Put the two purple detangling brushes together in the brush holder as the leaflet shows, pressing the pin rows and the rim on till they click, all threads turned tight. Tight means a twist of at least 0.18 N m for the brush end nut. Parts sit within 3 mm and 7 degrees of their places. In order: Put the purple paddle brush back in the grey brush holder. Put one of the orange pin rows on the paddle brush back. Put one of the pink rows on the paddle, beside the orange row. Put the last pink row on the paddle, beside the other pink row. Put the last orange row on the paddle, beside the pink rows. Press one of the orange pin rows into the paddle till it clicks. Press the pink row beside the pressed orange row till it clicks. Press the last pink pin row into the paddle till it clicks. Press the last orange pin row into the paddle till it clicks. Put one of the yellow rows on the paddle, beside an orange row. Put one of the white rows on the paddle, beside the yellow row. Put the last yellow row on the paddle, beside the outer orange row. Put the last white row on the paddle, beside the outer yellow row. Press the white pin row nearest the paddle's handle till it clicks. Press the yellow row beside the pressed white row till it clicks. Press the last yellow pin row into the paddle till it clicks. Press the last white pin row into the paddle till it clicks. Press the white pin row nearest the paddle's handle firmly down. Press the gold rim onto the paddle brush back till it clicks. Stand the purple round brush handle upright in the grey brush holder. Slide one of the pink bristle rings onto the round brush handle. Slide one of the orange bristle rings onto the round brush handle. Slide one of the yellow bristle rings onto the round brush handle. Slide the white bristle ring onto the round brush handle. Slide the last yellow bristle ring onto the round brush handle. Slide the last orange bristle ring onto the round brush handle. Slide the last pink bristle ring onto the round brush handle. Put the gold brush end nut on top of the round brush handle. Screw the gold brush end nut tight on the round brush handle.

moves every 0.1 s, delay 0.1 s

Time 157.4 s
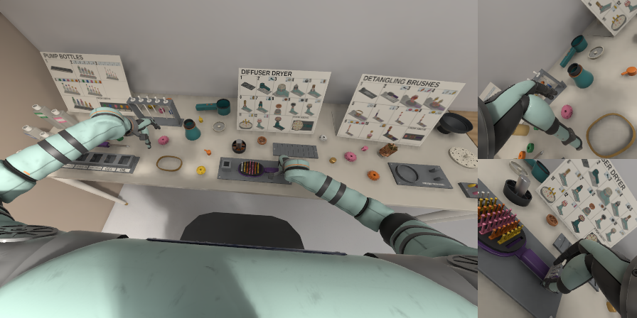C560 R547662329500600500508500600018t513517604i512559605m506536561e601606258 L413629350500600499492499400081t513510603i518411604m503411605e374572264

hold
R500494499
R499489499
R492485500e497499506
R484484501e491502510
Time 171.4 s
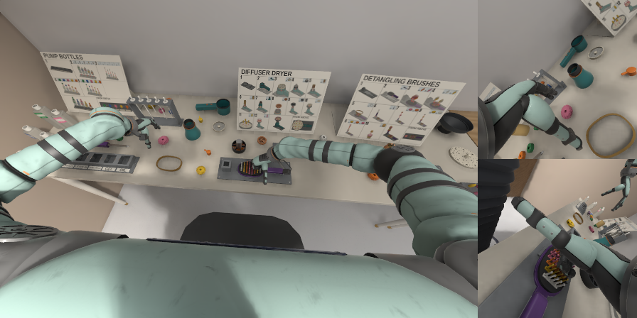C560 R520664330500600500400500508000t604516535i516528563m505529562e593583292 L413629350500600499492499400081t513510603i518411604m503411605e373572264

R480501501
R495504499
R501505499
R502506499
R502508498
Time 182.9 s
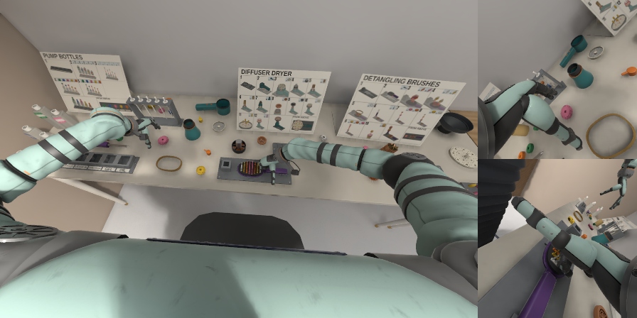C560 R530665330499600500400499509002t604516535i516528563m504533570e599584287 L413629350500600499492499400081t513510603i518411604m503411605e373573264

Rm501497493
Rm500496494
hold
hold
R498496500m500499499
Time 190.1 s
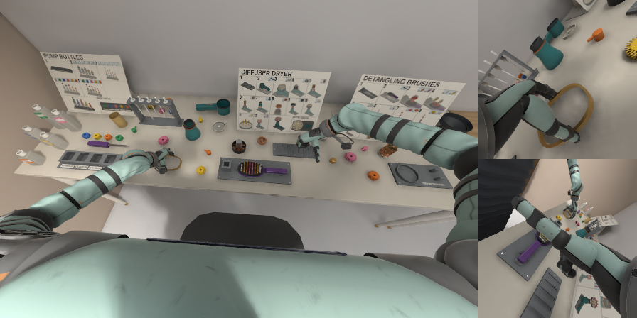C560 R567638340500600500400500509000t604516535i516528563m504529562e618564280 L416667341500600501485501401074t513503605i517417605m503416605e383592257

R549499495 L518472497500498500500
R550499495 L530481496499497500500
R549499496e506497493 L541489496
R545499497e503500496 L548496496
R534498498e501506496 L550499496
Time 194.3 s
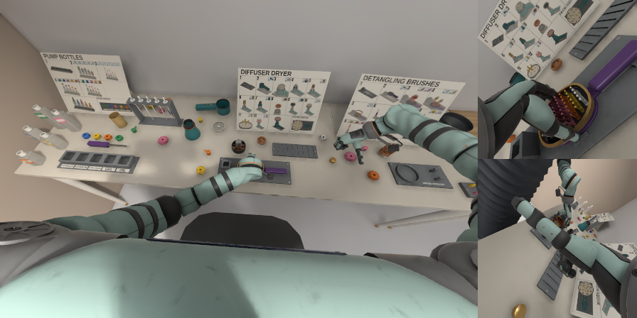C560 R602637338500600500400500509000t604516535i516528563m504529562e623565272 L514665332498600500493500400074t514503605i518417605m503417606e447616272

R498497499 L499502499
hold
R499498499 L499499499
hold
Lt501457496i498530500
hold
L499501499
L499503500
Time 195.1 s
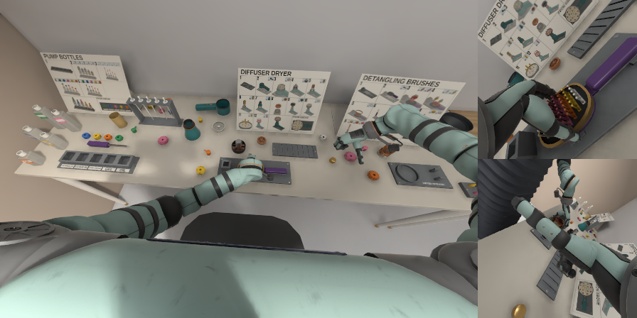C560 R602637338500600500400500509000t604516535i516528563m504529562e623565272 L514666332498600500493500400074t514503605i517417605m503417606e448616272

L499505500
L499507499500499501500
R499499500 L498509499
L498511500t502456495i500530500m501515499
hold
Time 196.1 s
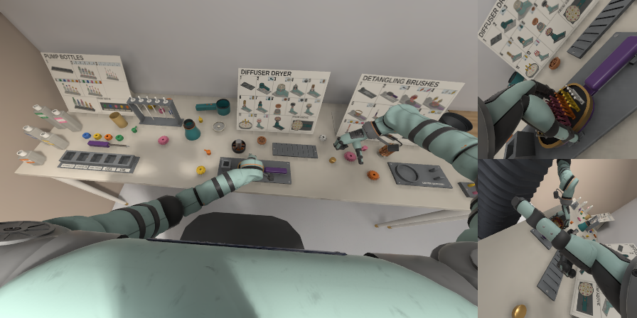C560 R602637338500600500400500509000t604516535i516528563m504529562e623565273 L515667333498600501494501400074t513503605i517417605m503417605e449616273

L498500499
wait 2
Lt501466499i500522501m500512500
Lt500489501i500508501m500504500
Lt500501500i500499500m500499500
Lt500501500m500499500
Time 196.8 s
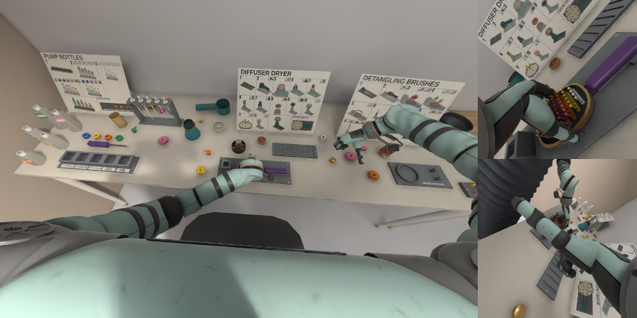C560 R602637338500600500400500509000t604516535i516528563m504529562e623565272 L514667332498600501494500400076t513504604i517416605m503416605e448616272

Lt500501500i500499500m500498500
Lt500501500i500499500m500498500
Lt500504499i500496499m500494500
Lt500504499i500496499m500496500
Lt500505498
Lt500502499i500499500
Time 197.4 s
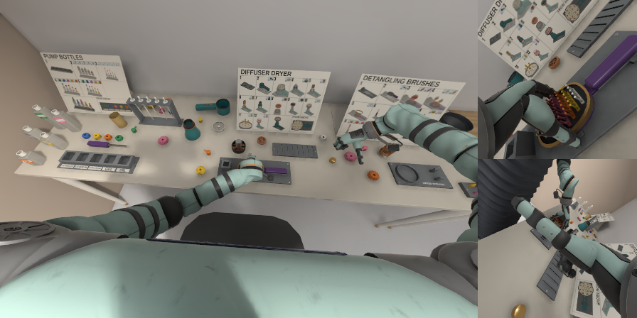C560 R602637338500600500400500509000t604516535i516528563m504529562e623565272 L514667332498600500494500400081t513509603i517411604m503410605e448616272

Lt500501500
hold
hold
hold
Lt500499500
hold
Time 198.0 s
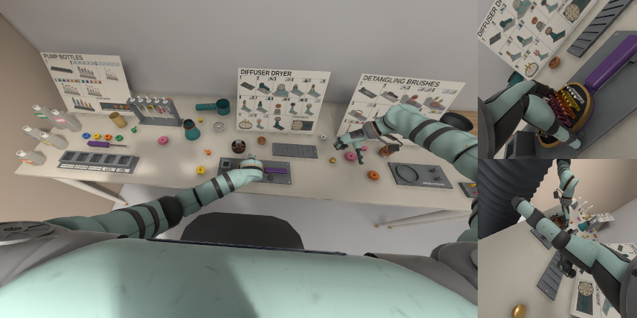C560 R602637338500600500400500509000t604516535i516528563m504529562e623565272 L514667332498600500494500400081t513511603i517410604m503410605e448616272

hold
hold
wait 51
L499492499
L499483499
L499471499e500499501
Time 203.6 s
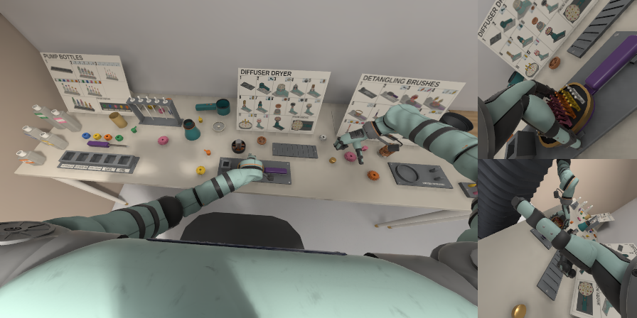C560 R602637338500600500400500509000t604516535i516528563m504529562e623565272 L514666332498600500494500400081t513510603i517410604m503410605e448616271

L499461499e502499501
L499456499e506500500
L499455500e510500499
L499464500e510498501
L500476499e505497505
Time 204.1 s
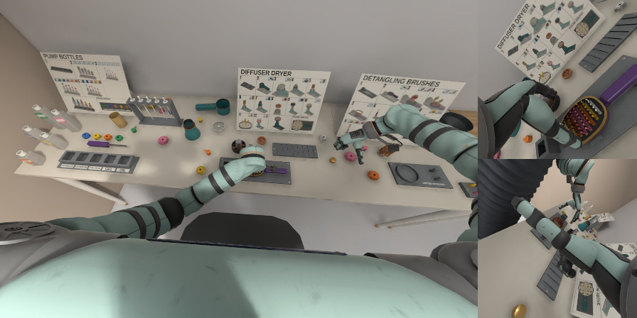C560 R602637338500600500400500509000t604516535i516528563m504529562e623565272 L514646332498600500493500400081t513510603i517410604m503410605e450616271

L500487499e502497505
hold
hold
hold
hold
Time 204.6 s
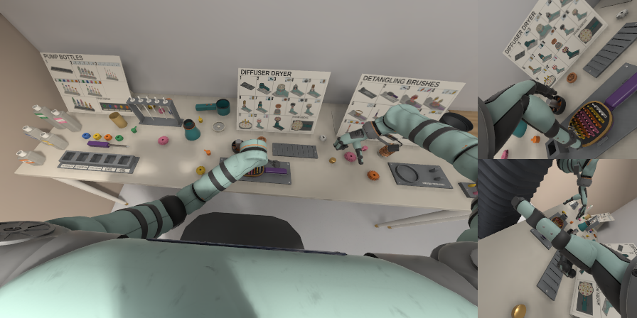C560 R602637338500600500400500509000t604516535i516528563m504529562e623565272 L514640332498600500494500400081t513510603i517410604m503410605e451615272

B505507500
B515518500
B524528500
B528534501
B526532501
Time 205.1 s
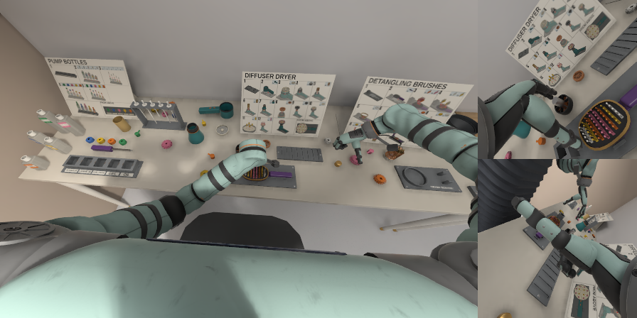C560 R600637339500600501400500509000t604516535i516528563m504529562e622565273 L513639333498600501494501400081t513510603i517410604m503410605e450616272

B519523500
B508510500
hold
hold
hold
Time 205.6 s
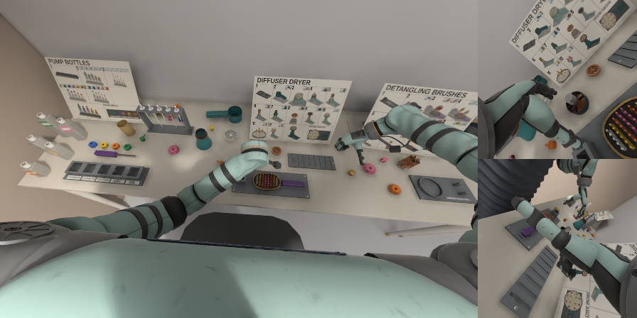C560 R603637337500600500400500509000t604516535i516528563m504529562e624565271 L515639331498600501493501400081t513510603i517410604m503410605e452616271

hold
hold
hold
hold
hold
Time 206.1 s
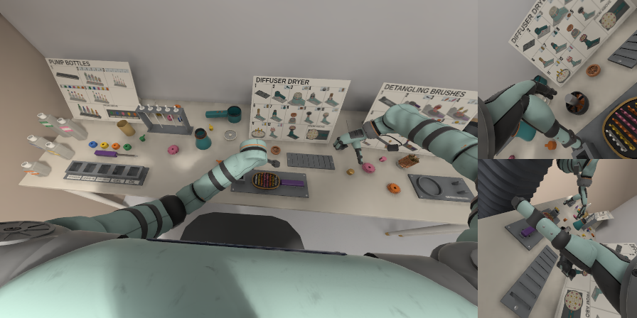C560 R602637338500600500400500509000t604516535i516528563m504529562e623565271 L515640332498600500494500400081t513510603i517410604m503410605e452615271

hold
hold
L490500502500500501500t500490501i500505501m501506500
L480501503t500484501i500511501m501512500
L468502503500500502500t500484501i500512501m500513501
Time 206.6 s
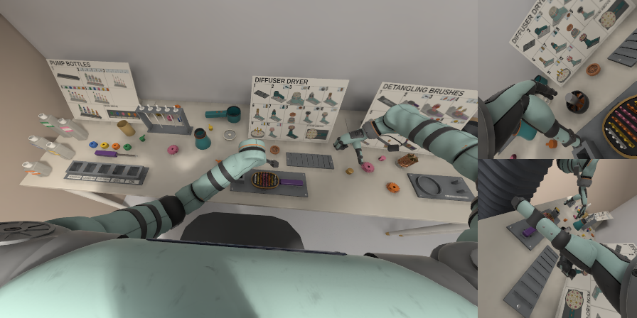C560 R602637338500600500400500509000t604516535i516528563m504529562e622565272 L512640333497600501494500400080t513505604i517414605m503413605e450616272

L459503503500500504500t500486500i501512500m500513500e468501501
L453504504501500505500t500487500i501512500m500512500e462499503
L450505505501500506500t500494500i500512500m500512500e462499499
L449505505500500506500t500495500i500511500m500511500e463498496
L449504506500500505500t500496500i500505500m500505500e463495496
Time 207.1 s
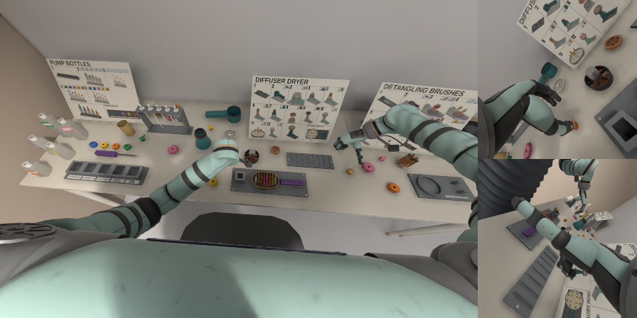C560 R602637338500600500400500509000t604516535i516528563m504529562e623565272 L488642335489599502493501400041t513487604i518433605m503433605e433616271

L449504505500500505500i500504500m500503500e463493495
L449504505500500505500t500498500e464491495
L449505505500500505500t500490498i500508498m500504499e464489494
L449505506501500506500t500499500i500502500m500501500e465486494
L449504505501500506500i500499500
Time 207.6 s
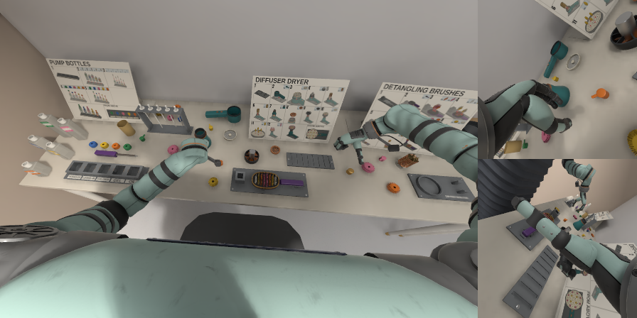C560 R602637338500600500400500509000t604516535i516528563m504529562e623565272 L460646339479598502493500400027t513480604i518442604m504439605e412612267

L449504505500500505500t500504501i500496501
L450505506500500505500
L449505506500500505500
L449504505501500505500e472479494
L449504505501500505500e474478495
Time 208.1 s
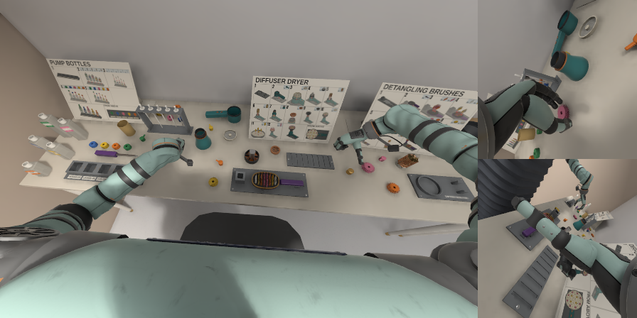C560 R602637338500600500400500509000t604516535i516528563m504529562e623565272 L432649343470595502492500400032t513482604i518438605m503439605e395603263

L449505505500500505500
L450504505500501505500
L450504505501501505500
L450505505501500506500
L450504505501500506500
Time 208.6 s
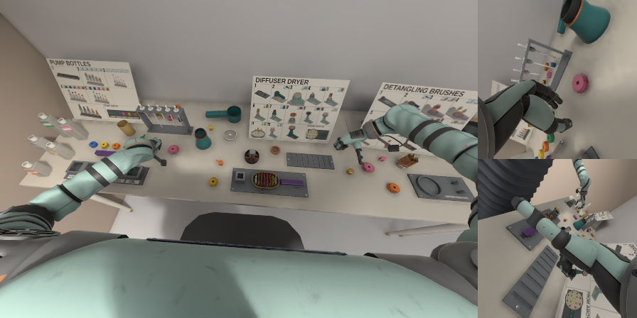C560 R602637338500600500400500509000t604516535i516528563m504529562e623565272 L403652346461592504491500400032t513482604i518438605m503439605e383592260

L450504505501500505500
L450504505501500505500e491486503
L450504505500500505500
L450504505500500505500
L450504505501500505500
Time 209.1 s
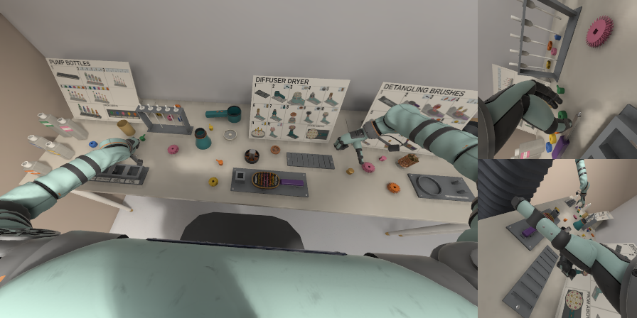C560 R602637338500600500400500509000t604516535i516528563m504529562e623565272 L375655349452588504491500400032t513483604i518438605m503439605e377584260

L452504505501500505500
L457503504501500505500
L468502503501500504500
L479501502500500503500
L490500500
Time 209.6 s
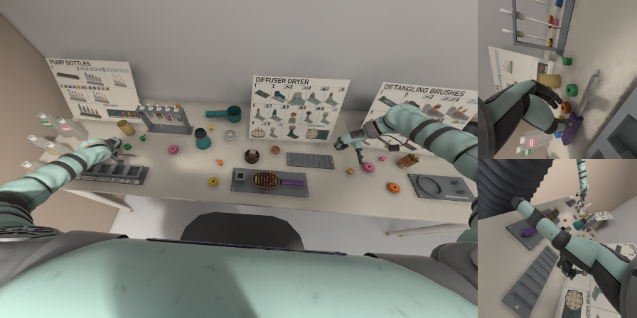C560 R603637338500600500400500509000t604516535i516528563m504529562e623565272 L352657352445583505491500400032t513483604i518438605m503439605e378582263

L498499499
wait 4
L501499499
hold
L501499499
hold
hold
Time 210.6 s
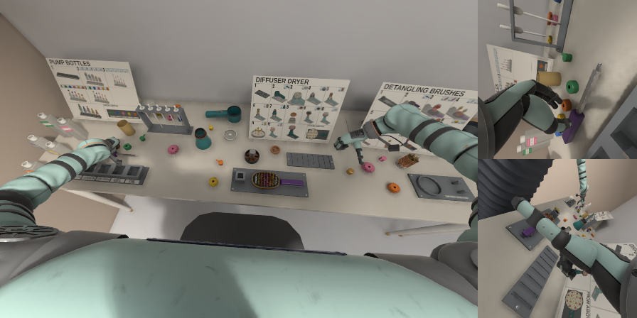C560 R602637338500600500400500509000t604516535i516528563m504529562e623565272 L351658352444583505491500400032t513483604i518438605m503439605e378582264

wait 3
L500491499
L500482499
L497477499
L494478500
L492496500
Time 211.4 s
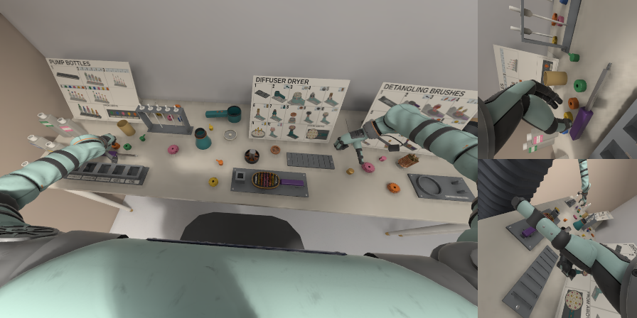C560 R602637338500600500400500509000t604516535i516528563m504529562e623565272 L350651352444583505491500400032t513483604i518438605m503439605e376578263

L492516501
L494530501
L496535501501500500500
L496529500
L495520499
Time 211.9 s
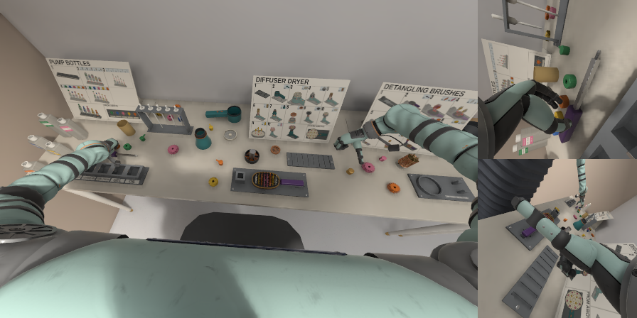C560 R602637338500600500400500509000t604516535i516528563m504529562e623565272 L347663353445583505491500400032t513483604i518438605m503439605e381584267

L496512499
L498505499
L498501499
hold
hold
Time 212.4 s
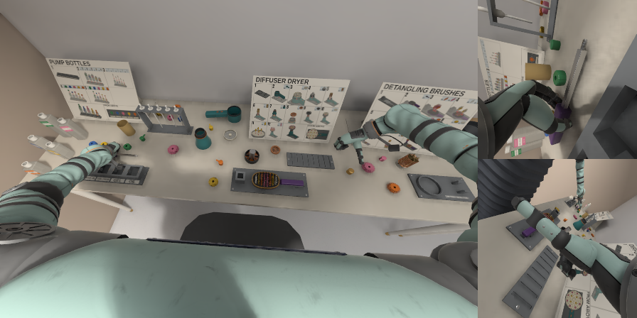C560 R602637338500600500400500509000t604516535i516528563m504529562e623565272 L344668353444583505491500400032t513483604i518438605m503439605e385588272

hold
Lt500489500i500506501m500507501
hold
Li500507500m500508500
Lt500492500i500509499m500509499
Lt500488498i500510498m500510498
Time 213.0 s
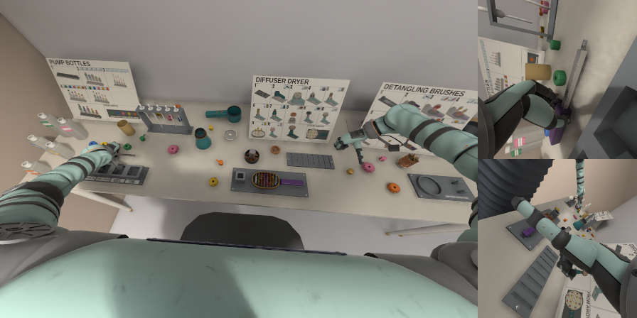C560 R602637338500600500400500509000t604516535i516528563m504529562e623565272 L345668353444583505491500400021t513476605i518443606m503443607e385588272

Lt500483496i500511498
Li500512497
Lt499482495i499513496
Lt499481495i499512496
hold
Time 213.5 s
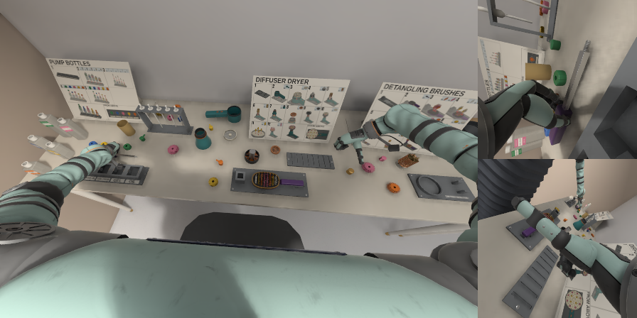C560 R602637338500600500400500509000t604516535i516528563m504529562e623565272 L345668353444583505491500400019t511477606i519446606m503445607e385588272

hold
L501492499
L502485499
L505477497500500498500
L512471496500500496500
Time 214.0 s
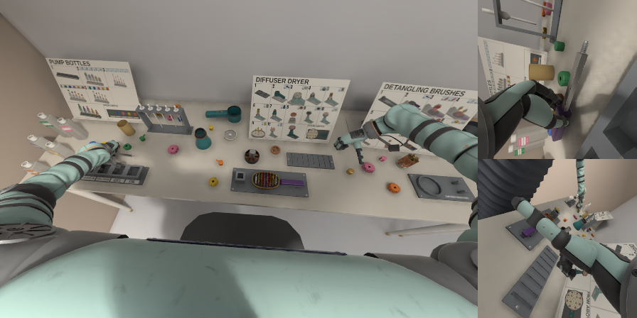C560 R602637338500600500400500509000t604516535i516528563m504529562e623565272 L345664353445583505491500400019t510478606i519447606m503445607e383587270

L525474493499500492500e482476487
L537480491499500489500e485478488
L545484489499500487500
L549488488498501485500
L550489489498501484500
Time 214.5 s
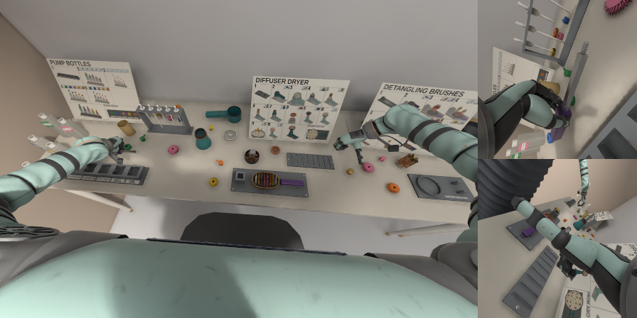C560 R602637338500600500400500509000t604516535i516528563m504529562e623565272 L364654349460592504491501400019t509478606i519447606m503445607e374576262

L550489489498500484500
L550489488498500485500
L550489488499500485500
L550490488499500484500
L550490489498500484500
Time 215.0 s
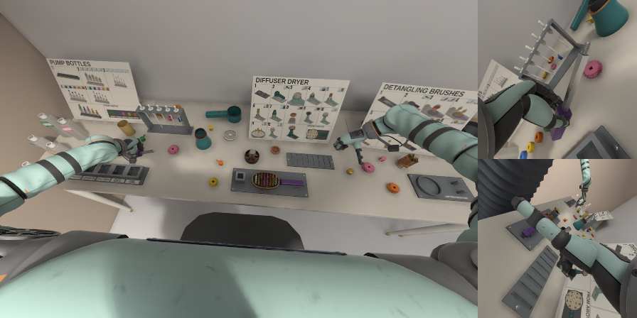C560 R602637338500600500400500509000t604516535i516528563m504529562e623565272 L392649343488599502491501400019t509478606i519447606m503445607e372573257

L550489488498500485500
L550489488499500484500
L550490489499500484500
L550490489498501484500
L549490488498501485500
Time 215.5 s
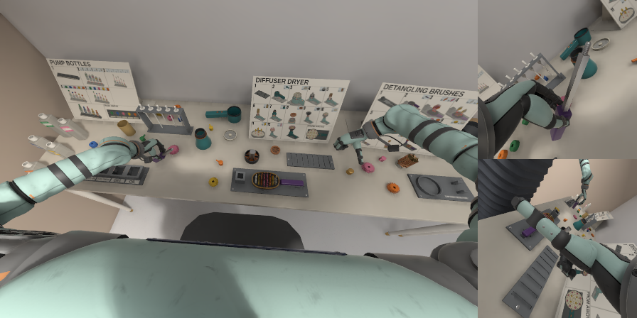C560 R602637338500600500400500509000t604516535i516528563m504529562e623565272 L420644337516599499491500400019t509478606i519447606m503445607e372576256

L549490488499500485500
L549491489499500484500
L549491489499500484500
L550490488499500485500
L550490488498500485500
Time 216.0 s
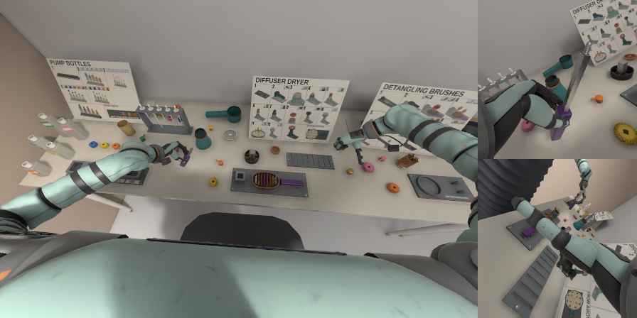C560 R602637338500600500400500509000t604516535i516528563m504529562e623565272 L448639331544590497491500400019t509478606i519447606m503445607e377585255

L549490489498500485500
L549491489499500485500
L549491488499500485500
L549491488499500485500
L549491488499500485500
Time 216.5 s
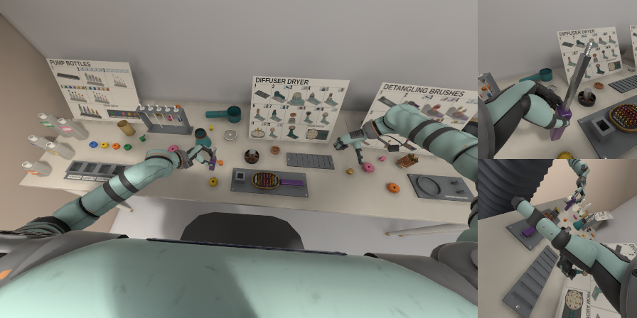C560 R602637338500600500400500509000t604516535i516528563m504529562e623565272 L477634325567574494491500400019t509478606i519447606m503445607e388600255

L547492488499500485500
L540496490499500487500
L531500492499500490500
L518503495500500494500
L507505497
